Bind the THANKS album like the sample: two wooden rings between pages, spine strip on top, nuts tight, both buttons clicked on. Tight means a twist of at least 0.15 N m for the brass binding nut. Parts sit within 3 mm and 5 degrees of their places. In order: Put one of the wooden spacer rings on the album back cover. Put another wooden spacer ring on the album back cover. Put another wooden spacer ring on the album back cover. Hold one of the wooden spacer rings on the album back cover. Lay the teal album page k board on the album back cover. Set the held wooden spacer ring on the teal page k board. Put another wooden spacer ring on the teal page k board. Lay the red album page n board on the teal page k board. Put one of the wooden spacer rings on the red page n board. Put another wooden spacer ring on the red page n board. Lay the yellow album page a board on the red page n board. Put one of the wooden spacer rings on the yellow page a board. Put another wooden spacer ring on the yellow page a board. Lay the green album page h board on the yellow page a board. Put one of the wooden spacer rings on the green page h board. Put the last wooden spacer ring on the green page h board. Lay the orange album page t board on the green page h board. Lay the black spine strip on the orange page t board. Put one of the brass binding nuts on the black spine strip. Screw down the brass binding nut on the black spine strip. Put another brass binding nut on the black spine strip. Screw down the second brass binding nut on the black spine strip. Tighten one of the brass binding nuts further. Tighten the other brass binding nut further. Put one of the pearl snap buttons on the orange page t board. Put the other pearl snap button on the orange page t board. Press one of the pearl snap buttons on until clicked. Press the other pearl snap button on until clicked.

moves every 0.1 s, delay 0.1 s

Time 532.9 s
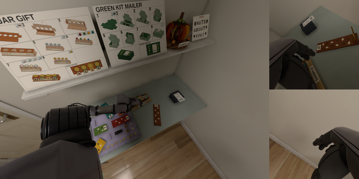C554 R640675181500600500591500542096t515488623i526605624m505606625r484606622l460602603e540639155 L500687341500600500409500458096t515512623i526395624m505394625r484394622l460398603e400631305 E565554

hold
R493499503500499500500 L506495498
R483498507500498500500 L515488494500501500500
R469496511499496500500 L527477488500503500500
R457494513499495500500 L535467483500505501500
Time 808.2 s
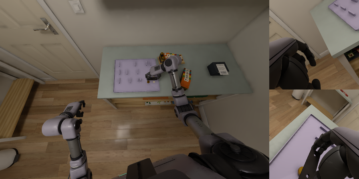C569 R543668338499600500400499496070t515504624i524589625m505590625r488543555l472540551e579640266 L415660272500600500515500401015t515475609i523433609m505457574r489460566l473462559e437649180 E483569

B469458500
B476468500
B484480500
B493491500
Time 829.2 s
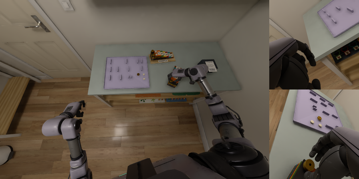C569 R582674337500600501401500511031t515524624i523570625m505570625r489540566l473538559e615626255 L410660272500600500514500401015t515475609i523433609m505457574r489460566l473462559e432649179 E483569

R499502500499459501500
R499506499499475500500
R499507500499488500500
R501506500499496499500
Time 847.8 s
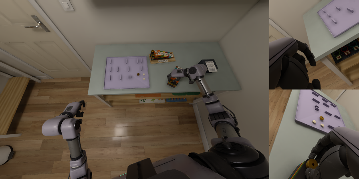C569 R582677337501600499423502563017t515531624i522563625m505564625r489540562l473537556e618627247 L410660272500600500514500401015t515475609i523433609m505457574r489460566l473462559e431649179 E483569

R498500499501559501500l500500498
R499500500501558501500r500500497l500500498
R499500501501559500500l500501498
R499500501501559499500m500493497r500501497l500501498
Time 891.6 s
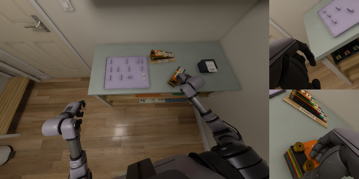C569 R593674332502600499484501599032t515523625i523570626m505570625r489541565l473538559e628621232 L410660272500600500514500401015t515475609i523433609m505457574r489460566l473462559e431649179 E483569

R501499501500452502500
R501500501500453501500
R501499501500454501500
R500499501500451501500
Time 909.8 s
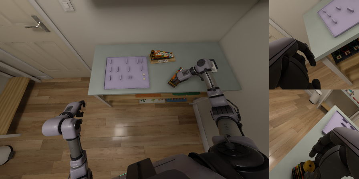C569 R593675332499600500403500475032t515523625i523570626m505570625r489540566l473538559e614623261 L410660272500600500514500401015t515475609i523433609m505457574r489460566l473462559e432649179 E483569

hold
R500502500
hold
hold
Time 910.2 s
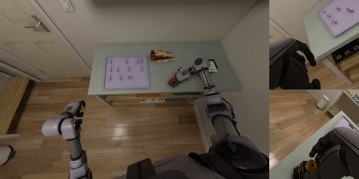C569 R593677332500600500404500471032t515523625i523570626m505570625r489540566l473538559e612624262 L410660272500600500514500401015t515475609i523433609m505457574r489460566l473462559e432649179 E483569

Rt500502500i500497500m500499500
R500501500500501500500t500506500i499494500m500496500
Ri499493500
R500500500500501500500t500506499i499493499m500495500
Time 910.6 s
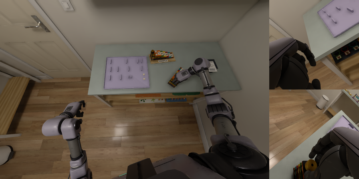C569 R593677331500600500404500472023t515527625i522565626m505566625r489540566l473538559e612624262 L410660272500600500514500401015t515475609i523433609m505457574r489460566l473462559e432649179 E483569

R500499500500502499500t500500499m500495500
R500500500500504500500i500498500m500495500
R500500500500515500500t501504499i500498499m500500499
R501500501500529500500t501510498i500496499m500499499r500500498l500500499
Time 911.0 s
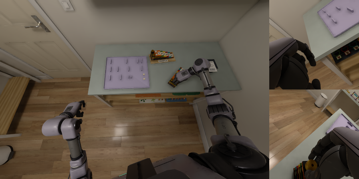C569 R593677332500600500402500481020t515527624i522562626m505562625r489540566l473538559e615623260 L410660272500600500514500401015t515475609i523433609m505457574r489460566l473462559e432649179 E483569

R501500500500544500500t502514497i499494498m500498498r500500497l500500497
R500500500500553500500i499492498m500496498
R500500499500556500500r500500497
R499500500501552500500r500500497l500500498
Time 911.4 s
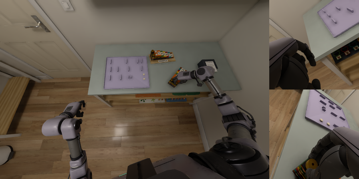C569 R594677332501600499412502547017t514530624i522563626m505562624r489540562l473538556e629616245 L410660272500600500514500401015t515475609i523433609m505457574r489460566l473462559e431649179 E483569

R498500500502549501500l500500498
R498500500502549501500r500500497l500500498
R498500500501550501500m500497499l500501498
R498500501501553500500
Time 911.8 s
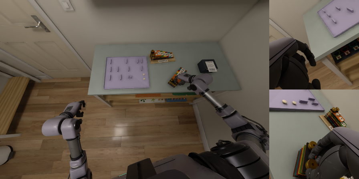C569 R593677332500600499461501592017t514530624i522563626m505562624r489540559l473538554e629619233 L410660272500600500514500401015t515475609i523433609m505457574r489460566l473462559e432649179 E483569

R499500501501558500500r500501498l500501498
R499500501501562499500
R500500501500561499500
R500500501500562499500r500501499l500501499
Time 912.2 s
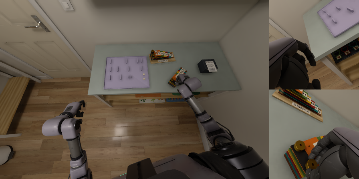C569 R593677332499600500541501591017t514530624i522563626m505562624r488541557l472539552e605641231 L410660272500600500514500401015t515475609i523433609m505457574r489460566l473462559e432649179 E483569

R500500501500561499500
R499500500500555499500
R499500500499545499500
R499500500499527499500
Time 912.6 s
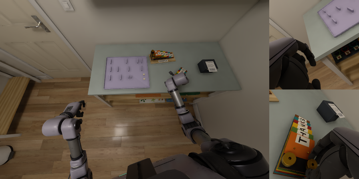C569 R593677332499600501592501539017t514530624i522563626m505562624r488542556l472540551e582648243 L410660272500600500514500401015t515475609i523433609m505457574r489460566l473462559e432649179 E483569

R499499500499512499500
R500500499t503509498r500501499
Rt503507499i499493498m500499500
hold
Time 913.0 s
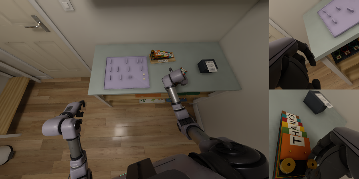C569 R593677332500600500596500529018t515530624i522563626m505562624r488543556l472540551e579648245 L410660272500600500514500401015t515475609i523433609m505457574r489460566l473462559e432649179 E483569

Rt501505499i500496499
R501500500t500501500i500499500m500499500
Rt500500499i500501500m500500499
R501499500500499500500t500500499m500501500
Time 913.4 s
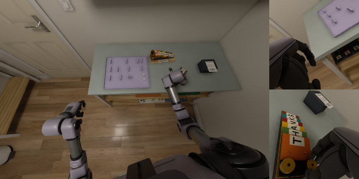C569 R593677332500600500596500529020t514528624i522563626m505562624r488543555l472540551e579648245 L410660272500600500514500401015t515475609i523433609m505457574r489460566l473462559e432649179 E483569

Rt500500499i500501500m500502500
R500497500500498500500t500499500i500501500m500502500
R500495500500493500500t500496500i500504500m500504500
R500493500500481500500t500495500i501506499m500505500r500498504l500499503
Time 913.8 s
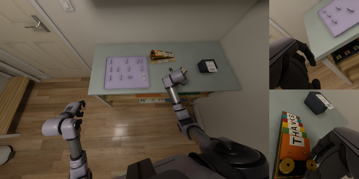C569 R593676332500600500594500533023t514527624i522565626m505565624r488543555l472540551e580648245 L410660272500600500514500401015t515475609i523433609m505457574r489460566l473462559e432649179 E483569

R501494499500466500500t501497501m500504501r500497506l500499504
R501497499500452500500i500503500m500503501r500498508l500499504
R500499499500443500500l500499504
R500499499500439500500r500500504l500499504
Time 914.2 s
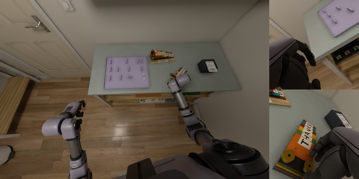C569 R593675332501600499558500581032t515523625i523570626m505569625r489540563l473539556e598644234 L410660272500600500514500401015t515475609i523433609m505457574r489460566l473462559e432649179 E483569

R499499499500439501500l500499503
R499500500500437502500r500500502
R499499500500440502500
R500499500500447502500l500500501
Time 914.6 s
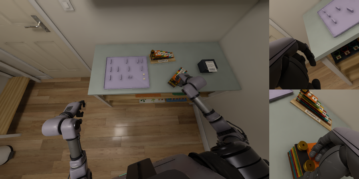C569 R593675332501600499477501597032t515523625i523570626m505569625r489540566l473538559e628622232 L410660272500600500514500401015t515475609i523433609m505457574r489460566l473462559e431649179 E483569

R500499500500451501500
R501500500500453501500
R502499501500454501500
R501499501500451501500
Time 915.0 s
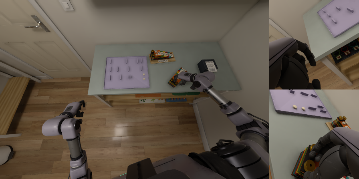C569 R593675331502600500421501562032t515524625i523570626m505569625r489540566l473538560e633611241 L410660272500600500514500401015t515475609i523433609m505457574r489460566l473462559e432649179 E483569

R499499501499446501500
R498499500499444501500
R498500500499449502500
R499502500499462501500
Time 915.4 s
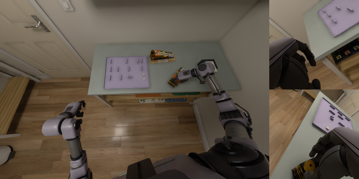C569 R593675332500600501400500494032t515524625i523570626m505569625r489540566l473538560e620621256 L410660272500600500514500401015t515475609i523433609m505457574r489460566l473462559e432649179 E483569

R500506499499476500500
R499508499499489499500
R500506499499496499500
hold
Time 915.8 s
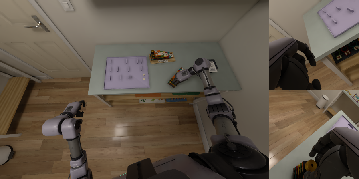C569 R593677331500600500404500471032t515524625i523570626m505569625r489540566l473538560e612624262 L410660272500600500514500401015t515475609i523433609m505457574r489460566l473462559e432649179 E483569

hold
hold
Rt500502500i500499500
R500500500500501500500t500506500i500495500m500496500
R500500501t500507500i499494500m500495500
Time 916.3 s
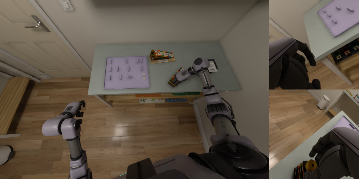C569 R593677331500600500404500471028t515526625i522569626m505569625r489540566l473538560e612624262 L410660272500600500514500401015t515475609i523433609m505457574r489460566l473462559e432649179 E483569

R500500501500502500500t500506500i499494500m500495500
Rt500501499i499494499m500495500
Rt500503499i500498499m500499500
R500500500500503500500t500508498i500497499m500499499r500500499l500500499
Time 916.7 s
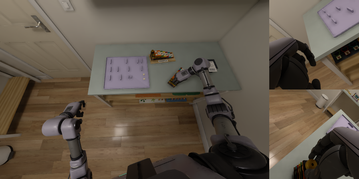C569 R593677332500600500404500473020t515528625i522563625m505563625r489540566l473538560e612624262 L410660272500600500514500401015t515475609i523433609m505457574r489460566l473462559e432649179 E483569

R501500500500515500500t501513497i500496499m500497498r500500497l500500497
R501500500500529500500t501515496i499494498m500496498
R501500499500544500500t502513496i499492498m500495498r500500497
R500500499500555500500r500500497l500500498
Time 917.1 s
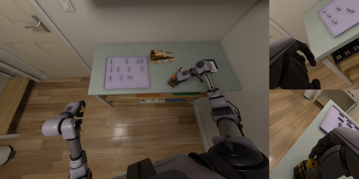C569 R593677332501600500400501509017t514532624i522564625m505563625r489540563l473538557e621621253 L410660272500600500514500401015t515475609i523433609m505457574r489460566l473462559e432649179 E483569

R500500499500556500500l500500498
R499500500501552501500r500500497l500500498
R498500500501549501500l500500498
R498500500501548501500r500501497l500501498
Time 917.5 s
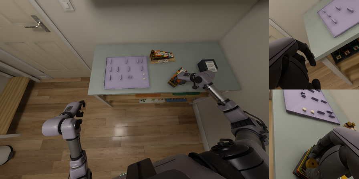C569 R593677332501600499432501574017t514531624i522564626m505563624r489541559l473538555e632614239 L410660272500600500514500401015t515475609i523433609m505457574r489460566l473462559e431649179 E483569

R498500500501550500500
R499500501501553499500r500501498l500501498
R499500501501558499500
R500500501501561499500t503513497r500501498l500501498
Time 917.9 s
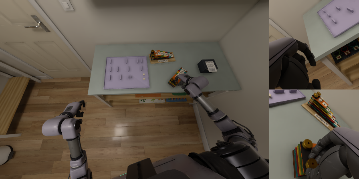C569 R593677332500600499501501600017t514531624i522564626m505563624r488542557l473539552e620630230 L410660272500600500514500401015t515475609i523433609m505457574r489460566l473462559e432649179 E483569

R500500501501561499500
R500500501500563499500
R499500501500560499500
R499500500499553499500
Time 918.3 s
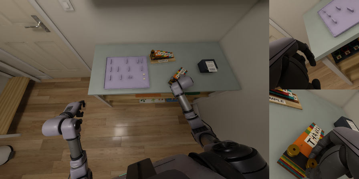C569 R593677332499600501575500566017t515531625i522564626m505563624r488543555l472540551e591647236 L410660272500600500514500401015t515475609i523433609m505457574r489460566l473462559e432649179 E483569

R499500500499546499500
R499500500499528499500
hold
R500500499t502511497m500497499l500501500
